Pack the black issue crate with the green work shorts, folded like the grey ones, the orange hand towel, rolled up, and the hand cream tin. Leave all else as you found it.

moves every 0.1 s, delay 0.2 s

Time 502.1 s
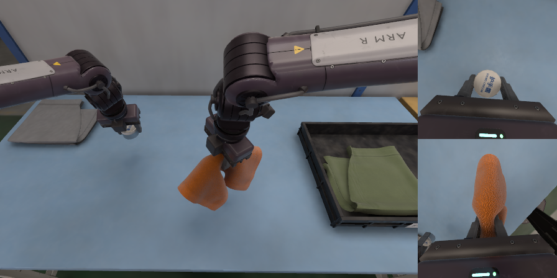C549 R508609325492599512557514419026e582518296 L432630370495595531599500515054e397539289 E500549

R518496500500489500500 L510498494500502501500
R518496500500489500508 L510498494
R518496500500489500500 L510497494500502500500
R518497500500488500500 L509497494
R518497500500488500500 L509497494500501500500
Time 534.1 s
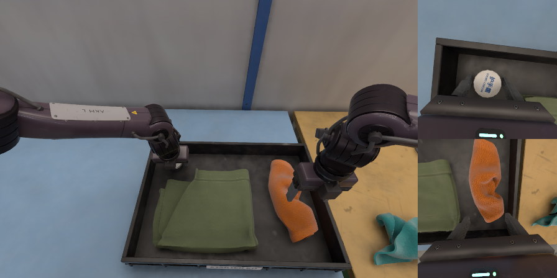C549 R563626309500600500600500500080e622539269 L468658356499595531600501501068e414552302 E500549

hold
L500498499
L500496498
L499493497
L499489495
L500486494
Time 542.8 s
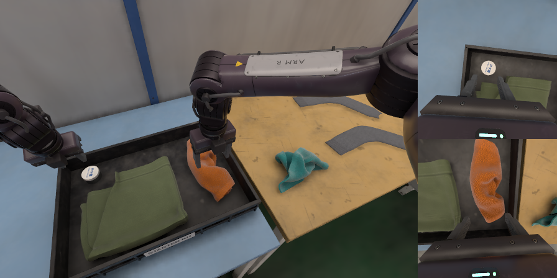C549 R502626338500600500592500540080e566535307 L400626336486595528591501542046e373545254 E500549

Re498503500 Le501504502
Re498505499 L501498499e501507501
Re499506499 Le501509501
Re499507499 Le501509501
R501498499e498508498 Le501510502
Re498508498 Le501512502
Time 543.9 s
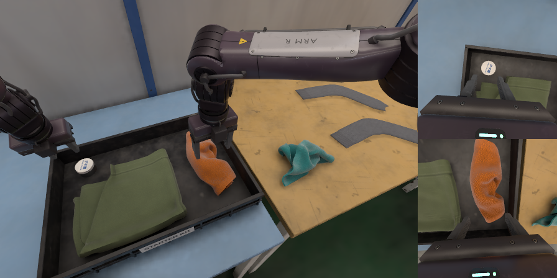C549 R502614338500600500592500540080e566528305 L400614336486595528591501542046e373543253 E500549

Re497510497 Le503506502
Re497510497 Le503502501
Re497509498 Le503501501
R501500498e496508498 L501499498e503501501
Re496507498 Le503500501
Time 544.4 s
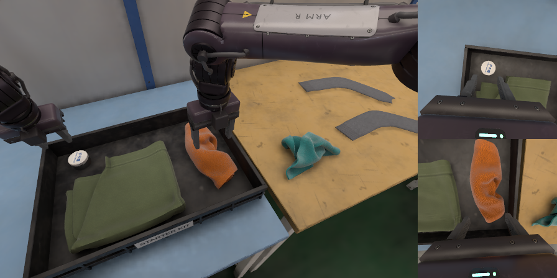C549 R502603338500600500592500540080e566523303 L400603336486595528591501542046e374538253 E500549

Re496507498 L501500499e503500501
R501500499 Le503500502
hold
R501500499
hold
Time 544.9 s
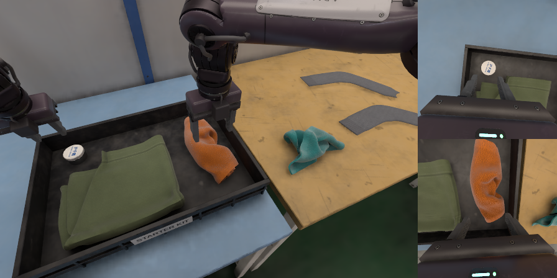C549 R502597338500600500592500540080e566520301 L400597336486595528591501542046e375532252 E500549

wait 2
R501501498500500500497 L503499500500500500497
R501502498501499499496e495497498 L506499502
R501503497502498499500e495493496 L508500503499501499500
R501504496502498499500e496494497 L510500503
R501505496502498499497e496496499 L512500505499501499500
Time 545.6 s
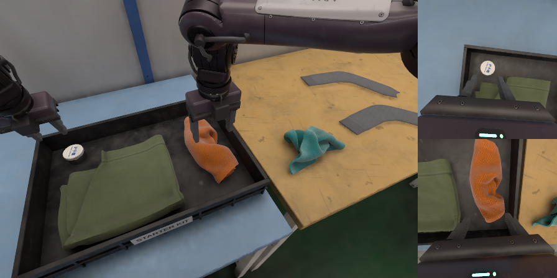C549 R502597338501600500591499541080e565519301 L401597336486595528591501542044e375531253 E500549

R501507495502497498500e495497499 L514500506499502498500
R501508495502497498497e495496498 L516500507499502498500
R501508494503497498500e495496498 L517501508499502498500
R500508494503496498497e494496499 L520501509499502498500
R501509494503496498500e493496499 L521501510499502498500
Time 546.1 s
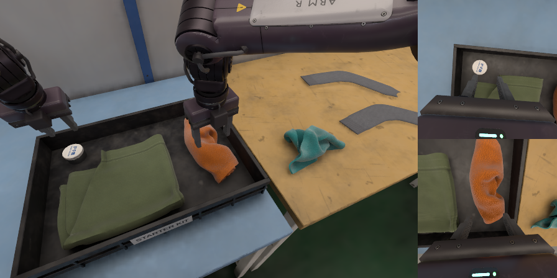C549 R502600336504600504589495545071e564515299 L407597340490596526592499539043e378528258 E500549

R501508495503497498497e493496498 L523502511498502497500
R501508495503497498500e493497498 L524502511498503497500
R501508494503496498497 L524502511499503497500
R501508494503496498500 L524503510499502497500
R500508494502497497497 L524503510498502497500
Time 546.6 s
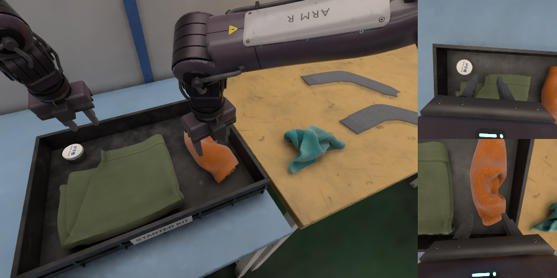C549 R502605334508599510586488550065e562513298 L418598346496597523594496535043e384523267 E500549

R500508495502497497500 L524503510498503497500e516494518
R500508495503496498497 L524503510498503497500
R501508494503496498500 L524503509498502497500
R501508494503497498497 L525503509499502497500
R500507495503497498500 L524503509499503497500
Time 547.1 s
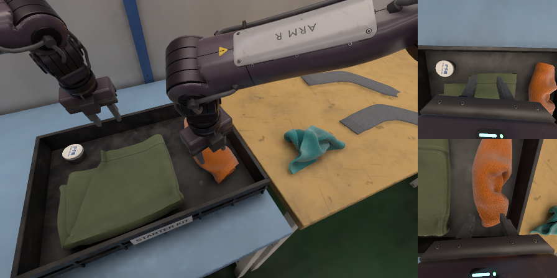C549 R502610331512598516581481556056e559513298 L431601353502598520595492531043e392521276 E500549

R500505496502498498497 L524504508498503497500
R501505497501498499500 L524504509498502497500
R501504497501498499497 L524504509498502497500
R501502498 L525504508499503498500
R501500498501500500497 L525504508499503498500
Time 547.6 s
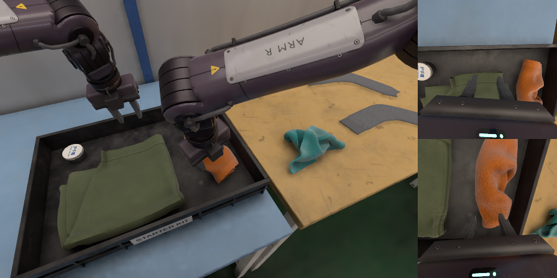C549 R501614329514597521577476559050e556514299 L444603359509598516595487527043e399522285 E500549

L524505507498502497500
L524505507498502497500
L524506507499503497500
L525506507499503497500
L525507507498502497500
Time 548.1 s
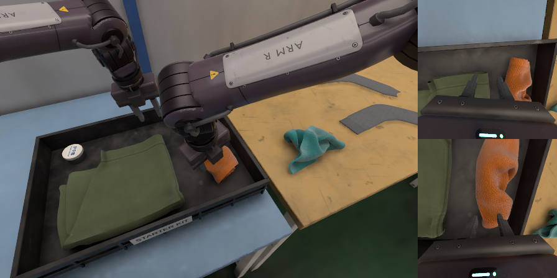C549 R501615329515596522577475559044e556514299 L457606364514598511596483523043e408524293 E500549

L523507507498502498500e522505512
L522507506499502498500e521504510
L520506505499502498500
L518505504499502498500
L516505504499502498500
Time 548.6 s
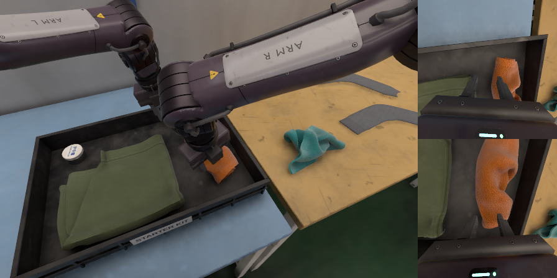C549 R501615329515597522577475559044e555514299 L470610368520598508596479519043e418526299 E500549

L514505503499501498500
L512504502
L511503501500501499500
L509502501
L506501501499501499500
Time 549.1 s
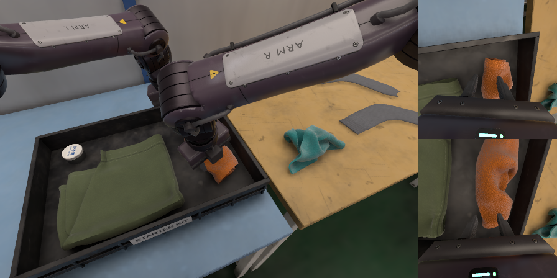C549 R501614329515597522577475559044e555514299 L478613371523597505596477517043e425529302 E500549

L503500500
hold
hold
hold
hold
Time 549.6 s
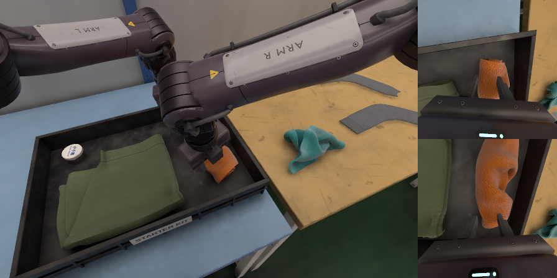C549 R501614329515597522577475559044e555514299 L481614372524597503596476516043e428531303 E500549

R501500499 L501499498
R502500499 L502499498
hold
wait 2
R500503500500499499500 L500504499501500499503
R501507500499499498503 L500508499
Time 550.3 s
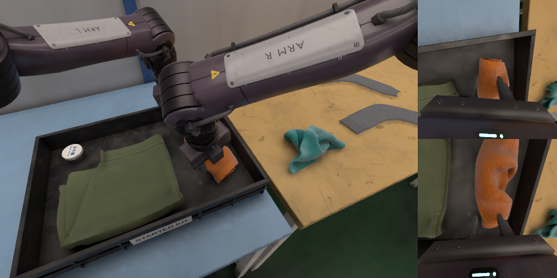C549 R502615329515597522577475559044e556514299 L481614372524597504596475516043e428530303 E500549

R501509500499499498500 L500510499501499499500
R502509501499499498500 L502510499
R503510500500499498500 L502509499500500499500
R504510500500499498500 L502509499500500498500
R502508500 L501508498
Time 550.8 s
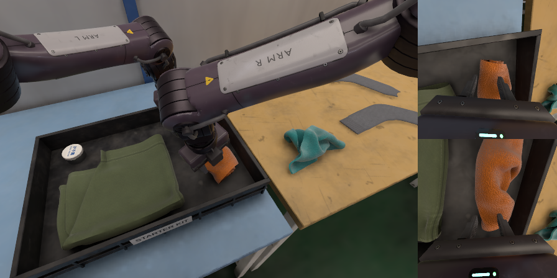C549 R502618329517596521575474561047e553516300 L481619372526596505595474516046e426533303 E500549

R500506500 L500506499
R501505499 L501505499
R501506498 L501506498
R501506498 L501506498
R501506499 L500506499
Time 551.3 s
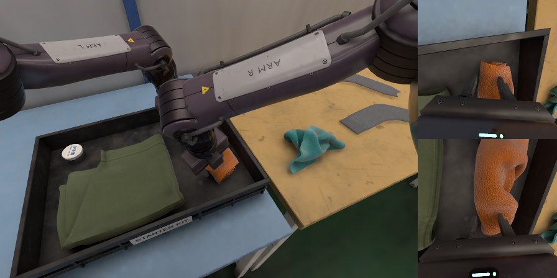C549 R503623330519596521574472561047e552518301 L482623372528596505595472516046e426536304 E500549

R501506499 L500506499
R500505499 L500505499
R500503499 L500503499
hold
hold
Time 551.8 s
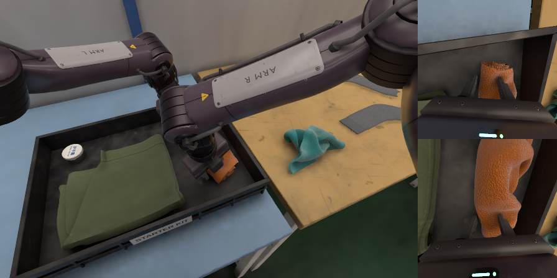C549 R503626330519596521574472561047e551520302 L482626372528596505595472516046e426538304 E500549

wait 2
R501501500500500500497 L500502498500500500497
R502502500500500499500 L501503498
R502501500501500499500 L502502499500500499500
R502501500501500499500 L502502499500500498500
R502501500501500498497 L502501499500500498500
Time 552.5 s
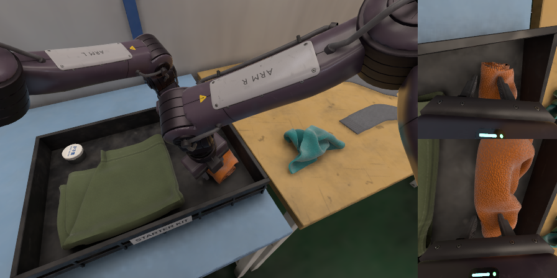C549 R503627330520596522574471561046e550521302 L482627372529596505594471516046e425538305 E500549

R503501501502500498500 L502501499501500498497
R502501500502500498497 L503501499501500498500
R503500500502500498500 L502501499500500497497
R503500501502500498497 L503501499500500497500
R503501501502500497500 L503501498500500497497
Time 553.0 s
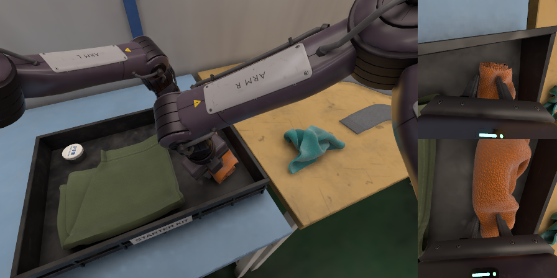C549 R504627331524594525572466560039e548520302 L483627372533594506593466516038e423539304 E500549

R502501500502500497497 L503501498501500497500
R502501500502500497500 L503501499501500496497
R503500500503500497497 L503501499500500495500
R503500501503500496500 L503501499500500495497
R503501501503500496497 L503500499501501495500
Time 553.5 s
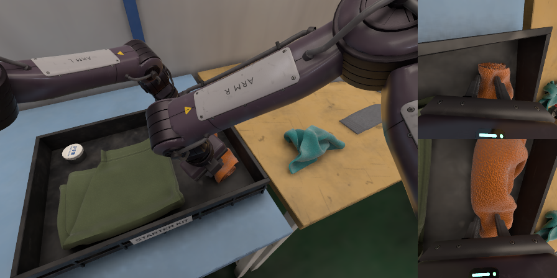C549 R505627331529591529570459558031e544520301 L484627372540591507590459515033e420541303 E500549

R503501501504500496500 L503500498501501495497
R503500501503501497497 L504501498501500496500
R503500500501501498500 L503501499500500497497
R503500500500500499497
L502500499500500500497
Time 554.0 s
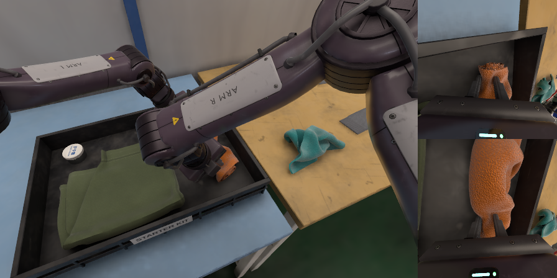C549 R505626332535587534568451555026e539521300 L485627373548587509586451514027e416544302 E500549

R502501499500500500497
R501501499 L502501498500500500497
R501501499500500500497
hold
R501501499500500500497
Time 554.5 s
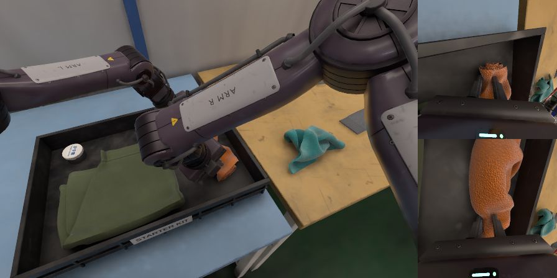C549 R505627332535587534567451555020e538521300 L485627373549587509586450514023e415544302 E500549

L501501499
R502501499500500500497
L501501498500500501497
hold
hold
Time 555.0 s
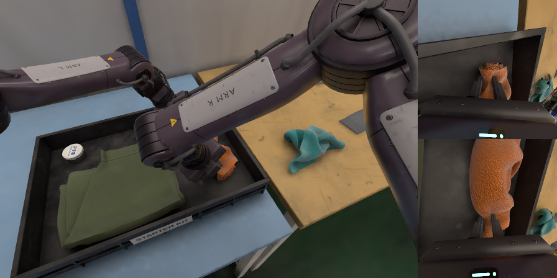C549 R505626332536587535567450555017e538521300 L485627373549587509586450514023e415544302 E500549

hold
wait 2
R501498498498501502500 L502498499499499502500
R500495498497502504500e509494500 L502495499498498504500
R500493497496503505497e510492499 L501493499498498505497
R500492497496504505500e509492498 L500492499499498506500
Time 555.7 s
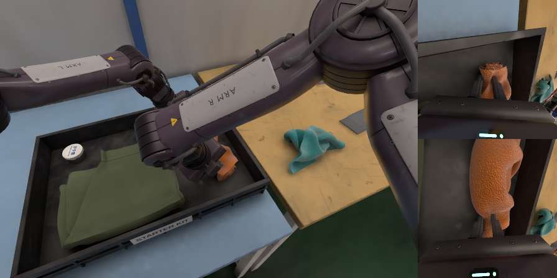C549 R506626332535587534568451555017e539521300 L485626373548587509586452515022e416544302 E500549

R499493497497503505500e508492497 L499492498499497506500
R499492497497503505500e508493498 L500492498499497505500
R499492496496503505497e510495499 L500492499499498505497
R499492497497503505500 L500492499499498506500
R499492497497503504500 L500491499499497505497
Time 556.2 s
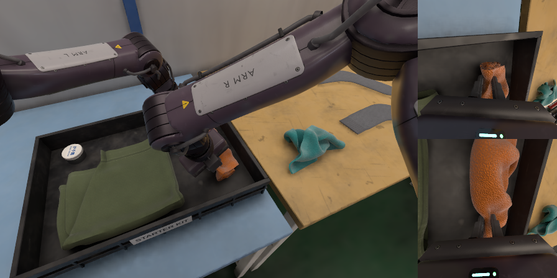C549 R505622331529592526575462554015e544516298 L485623372538592508590461521019e420539303 E500549

R499491496497504503500 L499490498499497505500
R499490496498504503500 L498490498499498505500
R499490496498503504500 L498490498499498504500
R499490497497503504500 L499490498499497504500
R499490497497503503500 L499490498499497504500
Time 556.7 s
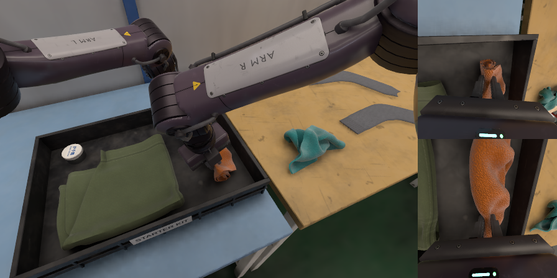C549 R504618329523595519581470551014e549514298 L484618372529595508592470526016e424535303 E500549

R499490496498504503500 L498491498499497504500
R499490496498504504500 L498490498498497504500
R499491496498503504500 L499490498498498504497
R499491497498503503500 L499490498499498505500
R499490496498504503500 L499490497499497505500
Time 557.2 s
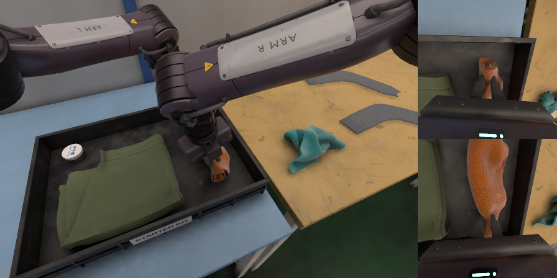C549 R503612328517598512586479546014e554512298 L483613372521597506592478531016e429531303 E500549

R499490496498504504500 L498490498499497504500
R499491496498503504500 L498491498498497504500
R499491497498503503500 L498492498498498504500
R499494498498502502500 L500494498
R500498498 L499497498500499501500
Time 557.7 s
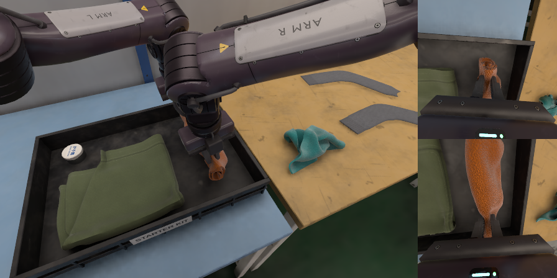C549 R502608326511599508590486542014e559511297 L481608372513599505592486536015e435528303 E500549

hold
L500500499
hold
hold
hold
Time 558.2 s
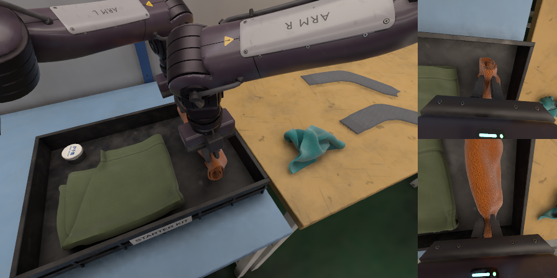C549 R501606326510599506591489540014e560511297 L481606372511599504592488538015e437527303 E500549

R499494498501500500500 L498494497
R497489497501500501500 L497489496500500501500
R497488496e499492495 L497487497500499502500
R498489497500500501500e498490494 L497489497
R498489497499500502500e499491494 L497489498500499502500
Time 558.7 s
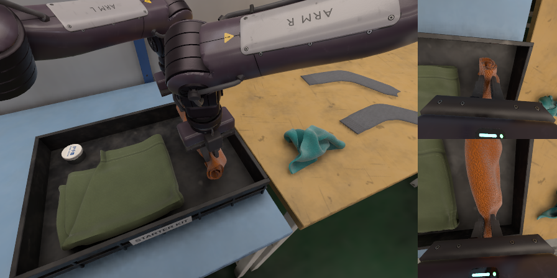C549 R501604325509599506591489540014e561510296 L481604371511599504592489538015e436525303 E500549

R498489498e500492494 L497489497
R499489498e500494495 L498489497499500501500e510493498
R498489497500500502500 L498489497499499501500e511491497
R497489497 L498489497499499502500e511493497
R498489497499500501500 L498489497e511494498
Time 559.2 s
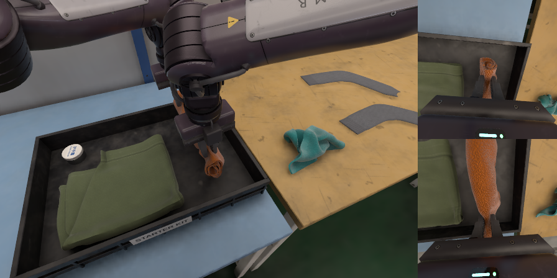C549 R500598325507600506591491540014e560505292 L479599371508600503592491539015e438522301 E500549

R498489497499500501500 L497489498500499502500e510494497
R497489497499500502500 L497489498500499502500e510495497
R497490497 L497490497e509495498
R497491497500500501500 L496491497499500501500e508495497
R496491497500500501500 L495492496499500502500
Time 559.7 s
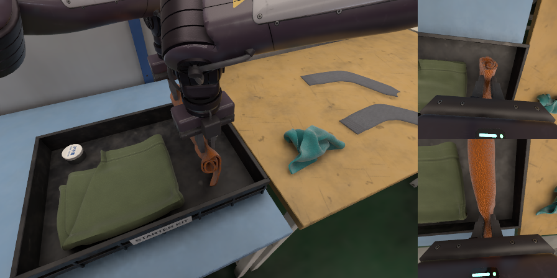C549 R498593324504600504591495541014e562503291 L478593370505600502591495540015e442517299 E500549

R496491497499500501500 L495491496
R496492497499500502500 L496491497500500501500
R496492497 L496492497499500501500
R497491497500500501500 L496492496499500502500
R497491496500500501500 L496492496
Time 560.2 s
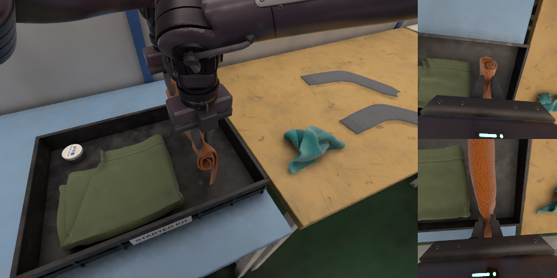C549 R496588323502600503591497541014e562502290 L475588369503600501592497540015e443513297 E500549

R496492496 L496492496500500501500e506495497
R496492497499500501500 L495492496e507494497
L497494497500500501500
R500498499500500501500
hold
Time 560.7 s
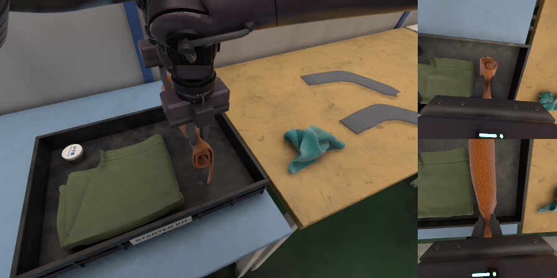C549 R494584321500600502591499541014e562500288 L473584368501600500592499540015e445510295 E500549

hold
L500500498
hold
hold
L500500498
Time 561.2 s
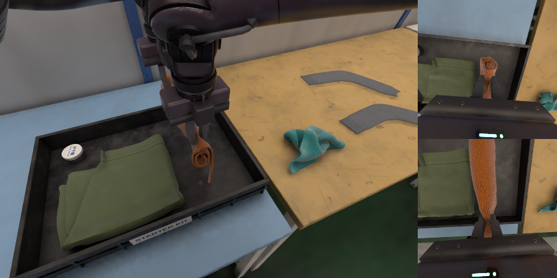C549 R494583321499600502591500541014e562500288 L473583368500600500592500540015e445510295 E500549

hold
L500500498
hold
hold
hold
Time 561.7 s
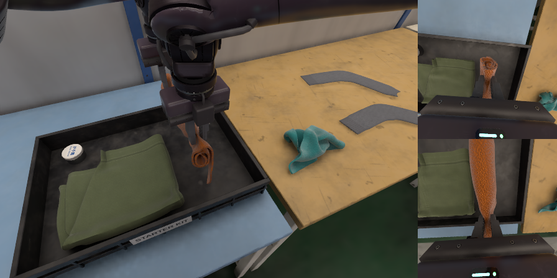C549 R494583321499600502591500541014e562500288 L473584368500600500592500540015e445510295 E500549

hold
hold
hold
hold
hold
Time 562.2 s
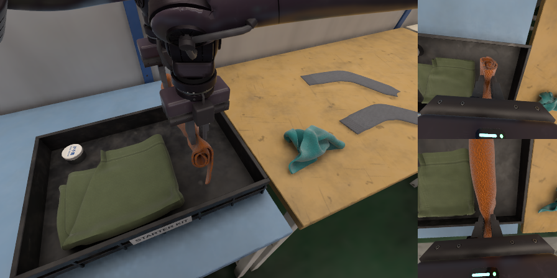C549 R494583321499600502591500541014e562500288 L473584368500600500592500540015e445510295 E500549

hold
hold
hold
hold
hold
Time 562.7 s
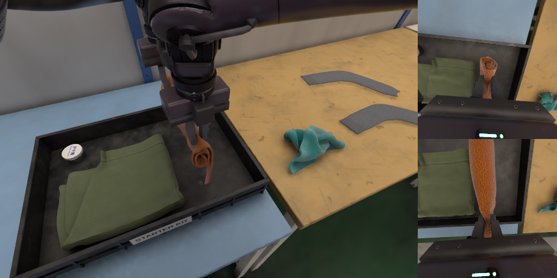C549 R494583321499600502591500541014e562500288 L473584368500600500592500540015e445510295 E500549

hold
hold
hold
R500505498 L500505498
R500510498500501500500 L500510498499499500500
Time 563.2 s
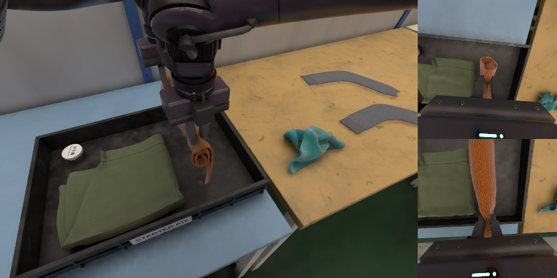C549 R494583321499600502591500541014e562500288 L473584368500600500592500540015e445510295 E500549

R500513499 L500513498
R501513499 L500513498
R501512499 L500512498
R501512499 L500512498
R501513499 L501512498
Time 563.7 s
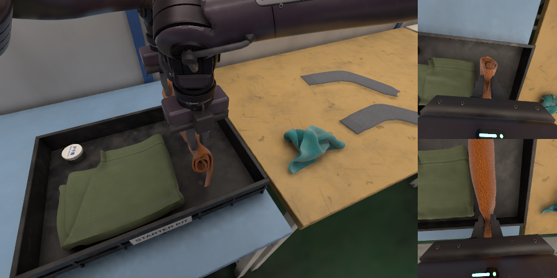C549 R494589321499600502592500540014e562503290 L473589368500600499591500541015e444512296 E500549

R501512499 L502512499
R504510500 L504511500
R507510502 L506510501
R509509503 L508509502
R509509502 L509509502
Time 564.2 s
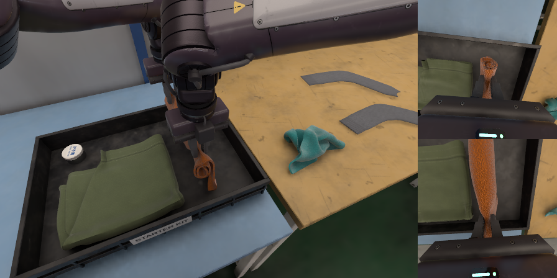C549 R495596322499600502592500540014e563506293 L474596368500600499591500541015e443515298 E500549

R509509502 L509509502
R509509502 L508509502
R509508503 L508508502
R509507503 L510507502
R510506503e504501500 L510507502
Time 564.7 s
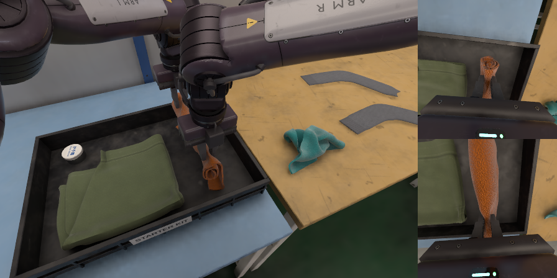C549 R499601324499600502592500540014e566509295 L478601371500600499591500541015e447519301 E500549

R511507503 L510507502
R510506503 L510507503
R510507503 L510507503
R510507504 L509507503
R510507503 L509507502
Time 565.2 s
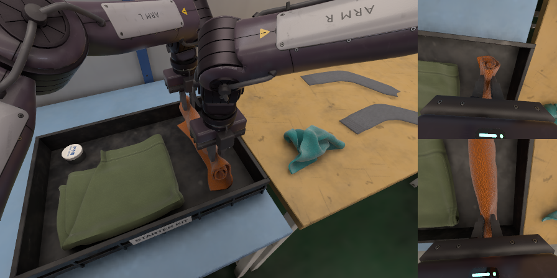C549 R505606326499600502592500540014e569510295 L484606373500600499591500541015e453524302 E500549

R510507503 L509507502
R510506503 L509507502
R509505503501500499500 L508506501501500499500
R507505503501500498500 L507505501
R506505502501500497500 L505505501501500498500
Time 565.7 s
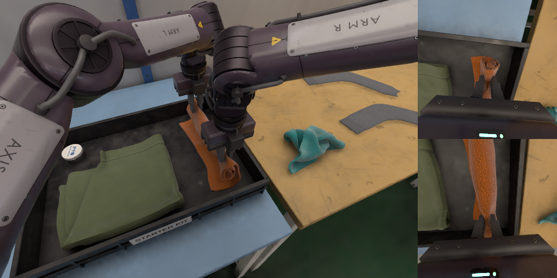C549 R510610328499600502592500540014e573512295 L489610375500600499591500541015e461530303 E500549

R506504502501500497500 L506505501501500497500
R507504502501500498500 L506504501501500497500
R507505502501500498500 L506505500501500498500
R507505502501500498500 L507505500502500498500
R506504502501500498500 L506504501502500498500
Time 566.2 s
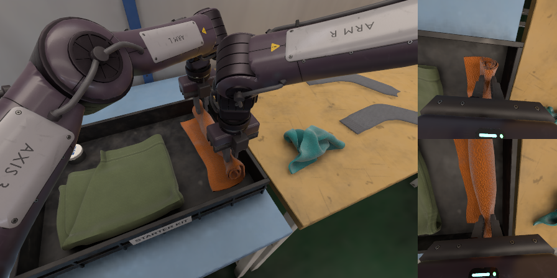C549 R514613330504600504591495540014e573512296 L494613377504600501591496541015e462533303 E500549

R504502500501500498500 L502502500501500498500
hold
hold
hold
hold
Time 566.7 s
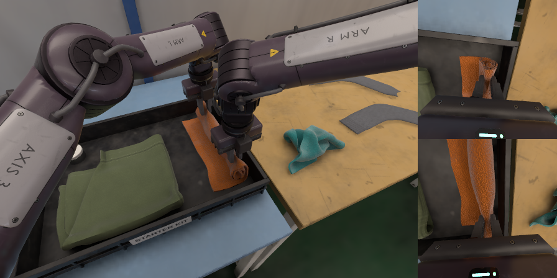C549 R517615332507600505591492540014e572513296 L496615378507600503591492540015e461535304 E500549

hold
R499500499
R498500499
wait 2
R500499499
hold
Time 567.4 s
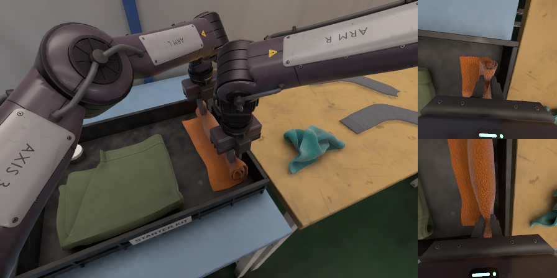C549 R517615332507600505591492540014e572513296 L496615378507600503591492540015e461535304 E500549

R499499498501500498500 L497500497501500498500
R497501498503500494500 L494501496502500494500
R494502497504500492500 L492501496503500491500
R492502496504500491500 L492501496504500491500
R493502496504500491500 L494501496504500491500
R495502497504501491500 L495501495504500491500
